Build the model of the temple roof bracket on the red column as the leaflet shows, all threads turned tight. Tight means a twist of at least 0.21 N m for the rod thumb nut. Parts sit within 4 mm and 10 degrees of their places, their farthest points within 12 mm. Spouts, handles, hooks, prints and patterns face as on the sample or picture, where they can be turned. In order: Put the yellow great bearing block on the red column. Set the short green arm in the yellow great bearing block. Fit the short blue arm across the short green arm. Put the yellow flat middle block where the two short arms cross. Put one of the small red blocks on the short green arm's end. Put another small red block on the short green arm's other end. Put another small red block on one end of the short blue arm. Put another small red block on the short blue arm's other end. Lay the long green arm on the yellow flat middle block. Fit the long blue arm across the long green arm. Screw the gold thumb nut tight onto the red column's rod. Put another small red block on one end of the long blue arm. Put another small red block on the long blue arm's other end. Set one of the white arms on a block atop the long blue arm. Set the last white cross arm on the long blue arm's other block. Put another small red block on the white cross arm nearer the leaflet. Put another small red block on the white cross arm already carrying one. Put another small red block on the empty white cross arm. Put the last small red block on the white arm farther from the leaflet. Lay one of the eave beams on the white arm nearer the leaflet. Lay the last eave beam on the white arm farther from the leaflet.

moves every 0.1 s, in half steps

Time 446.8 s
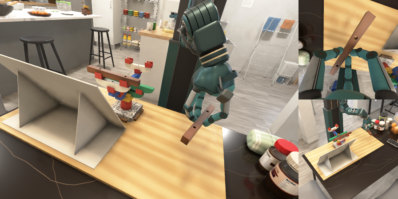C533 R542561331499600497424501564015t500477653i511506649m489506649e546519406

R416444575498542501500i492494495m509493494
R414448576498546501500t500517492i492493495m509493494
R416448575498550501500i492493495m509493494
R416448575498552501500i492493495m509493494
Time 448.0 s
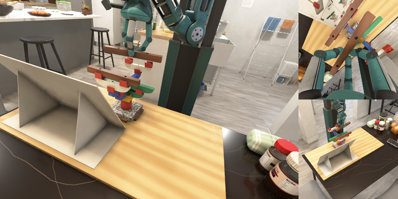C533 R490535378497600493526508596015t500477653i511506649m489506649e547519414

R462552529500524500500i493492495m508492494
R485558510i493492495m508492494
R497546502i493492495m508492494
R500524500i493492495m508492494
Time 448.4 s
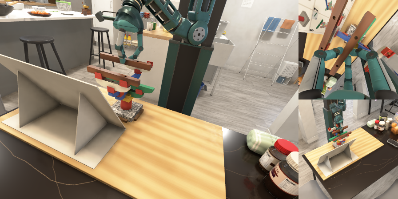C533 R486545382497600493536508593015t500477653i511506649m489506649e551519415

Ri493492495m508492495
R497502500i493492495m507492495
Ri493492495m507491495
Ri494492495m507491494 B499500500
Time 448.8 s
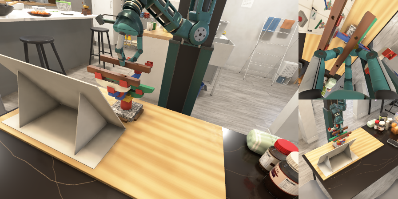C533 R485546382496600493536508593015t500477653i511506649m489506649e552519416

R500498500i494492495m507491494 B491500500
Ri494492495m507491495 B477500500
Ri494492495m507491495 B460500500
R504496512498500501500i494491495m507491495 B448500500
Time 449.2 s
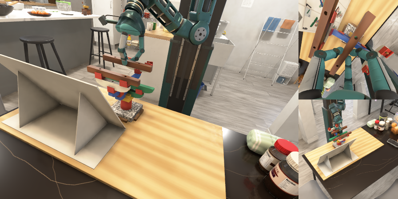C533 R488547388496600494536507593015t500477653i511506649m489506649e554519423

R505496514i494491495m507491495 B443500499
Ri494491495m506491495 B444500499
Ri495492495m506491495 B452500499
Ri495492495m506491495 B464500500
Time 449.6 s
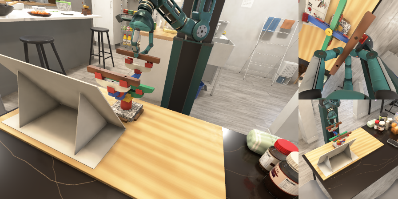C533 R496546412495600493536509593015t500477653i511506649m489506650e562519444

Ri495492496m506491495 B482500500
Rt500518492i494491496m506491495
Ri494491495m506491494
Ri495491495m506491495
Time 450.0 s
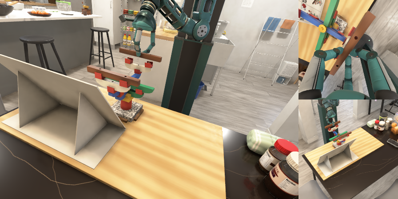C533 R497546415496600493536508593015t500477653i511506649m489506649e564519449

Ri495491495m506491495
Ri495491496m506491496
Ri495491496m505491495
Ri495491496m505491495
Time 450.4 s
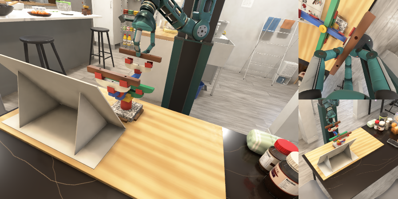C533 R497546415496600493536508593015t500477653i511506649m489506650e564519448

Rt500517492i496491496m505491495
Ri496492496m505491496
Ri496491496m505491496
R501500502i496491496m505491496
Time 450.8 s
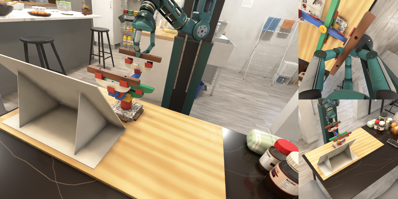C533 R497546414496600493536508593015t500477653i511506649m489506649e564519448

R500506500502500499500i496491496m505491496
R499512498504500499500i496491496m505491496
R498512497i496491496m504491496
R499510496i496491496m504491496
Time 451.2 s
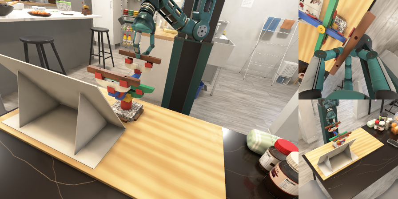C533 R497548414496600495536506593015t500477653i511506649m489506650e564519449

R500510500i497491496m504491496
R501514502i497491496m504491496
R501520502i497491496m504491496
R500520500i497491496m504491496
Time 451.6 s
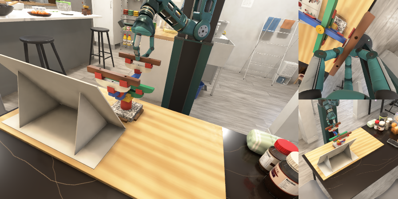C533 R497551414496600495536506593015t500477653i511506649m489506650e565519449

R500514500t500518492i496491496m504491496
Ri496491496m504491496
Rt500518491i496491496m505491495
Ri496490496m505491495
Ri496490496m505491496
R500510500i496490496m504491496
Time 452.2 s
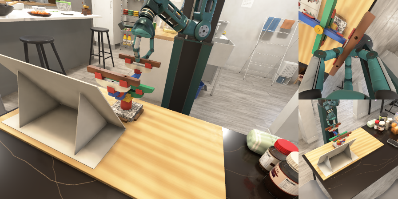C533 R497552414496600495536506593015t500477652i511506649m489506649e566519449

R500514500500502500500i496490496m504491496
R500514500i496490496m504491496
Ri497490497m504491497
R499508498i497490497m504491497
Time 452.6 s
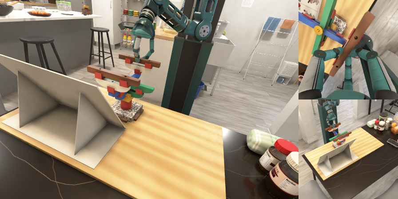C533 R497553414495600494537507593015t500477652i511506648m490506649e566519449

R499506498i497490497m504491497
Ri497490496m504491496
R500504500i497490496m503490496
Ri497490496m503490496
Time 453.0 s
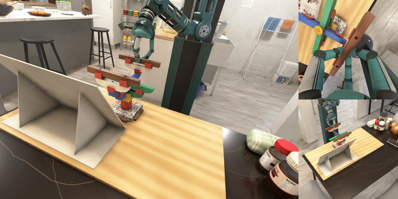C533 R497553414496600495537507593015t500477652i511506649m490506649e566519449

Ri497490497m503490497
Ri497490497m503490497
Ri497490497m503490497
Rt500512495i497495498m503495498
Rt500503499i500498499m500499499
Rt500499500i501500500m499500500
Rt500499500i502501500m498501500
R500504497t500499499i502501500m498501500
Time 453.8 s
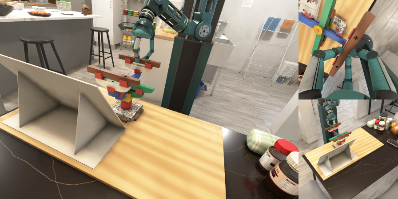C533 R497553415496600495537506593018t500475652i511507649m489507649e566519449

Rt500498499i503502500m497501500
Rt500498500
Rt500499500
Rt500501500m499501500
Rt500503500
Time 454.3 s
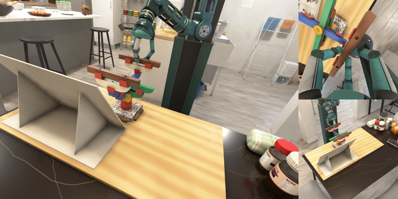C533 R497553414496600495537506593023t500473652i514508649m486508649e566519449

hold
hold
hold
R500482500t500497500i505503501m496503501
R499464498502500499500t500490500i514508503m488507502
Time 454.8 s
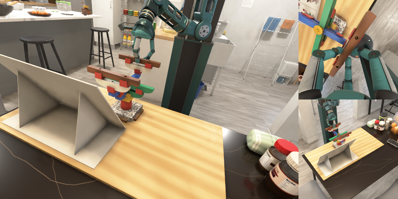C533 R497552414496600495537506593024t500474652i516509649m485509649e566519449

R492458486503500498500t500490500i514508503m487507502
R489468474505500494500t500494500m490506502
R488482469507500493500
R489494474507502495500m497502501
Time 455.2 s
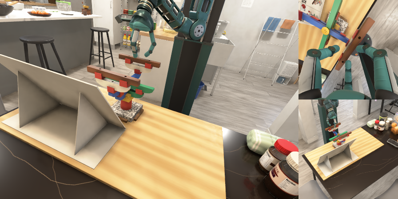C533 R496545410499600498537502593050t500465652i529517652m472516652e558519447

R494498485
R498500494502500499500
hold
hold
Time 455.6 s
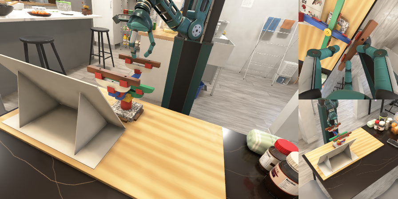C533 R495545408500600501537499593052t500465652i529517652m471517652e555519446

R500506500498500501500
R502512499
R503514500
R502512499
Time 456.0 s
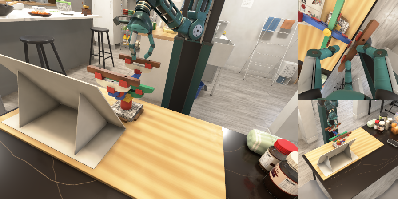C533 R495547408500600500537500593052t500465652i529517652m471517652e557519446

R500512500
R500512500
R501514502
R500516500i501500501
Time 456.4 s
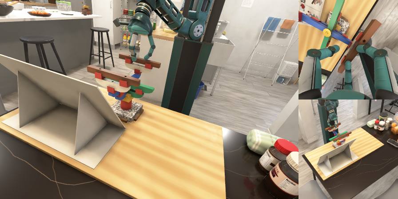C533 R495548408500600500537501593052t500465652i529517651m470517652e557519446

Rm500500501
hold
R500510500
R500504500i501501502m500500502
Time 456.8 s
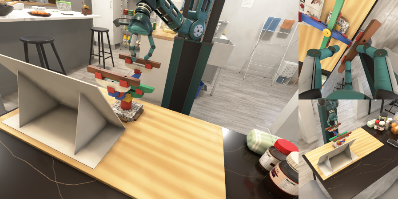C533 R495548408500600500537500593052t500465652i529517652m470517652e557519446

R500498500
R500490503
R500484503
R500482500
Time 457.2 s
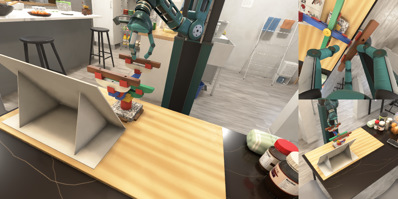C533 R495546408500600500537500593053t500465652i530517653m470517653e556519446

Ri500500499m500500499
hold
R500500500
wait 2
R500478500t500496500i503502500m497502500
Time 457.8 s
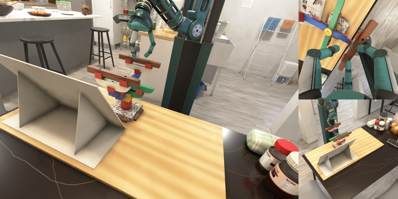C533 R495545408500600500537500593053t500465652i530517652m470517652e556519446

R500458500
R500442500
R500442500
R500450500
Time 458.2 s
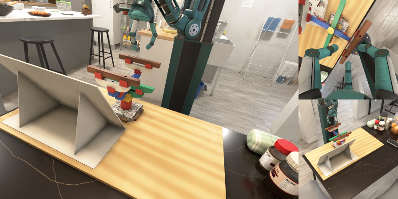C533 R495535408499600500537500593060t500461652i533519652m467519652e550518444

R500464500
R501480502
hold
hold
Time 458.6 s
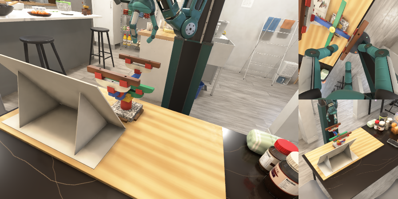C533 R495530408500600500537500593060t500461652i533519652m467519652e547518442

hold
hold
hold
hold
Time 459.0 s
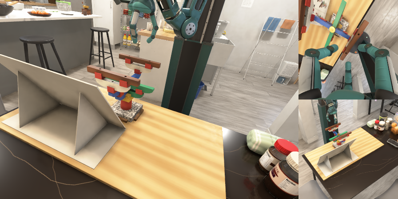C533 R495530408500600500537500593060t500461652i533519652m467519652e547518442

hold
hold
hold
hold
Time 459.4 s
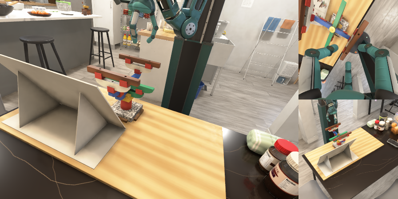C533 R495530408500600500537500593060t500461652i533519652m467519652e547518442

done
